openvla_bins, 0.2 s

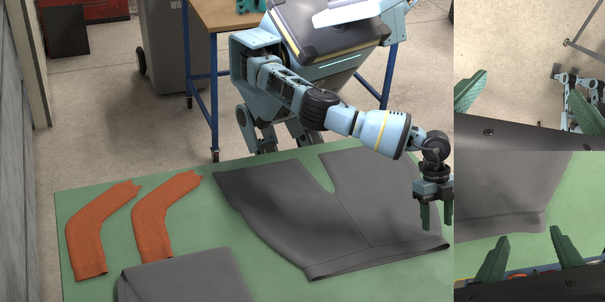R 546 187 1492, 11 96 26, 95 -17 25, 55. L 857 -389 1894, 0 81 59, -85 31 -42, 110. Base. Camera 1091, 0 -81 -59

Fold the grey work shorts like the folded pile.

128 128 128 128 128 128 128 128 129 129 127 127 128 255 128 128 128
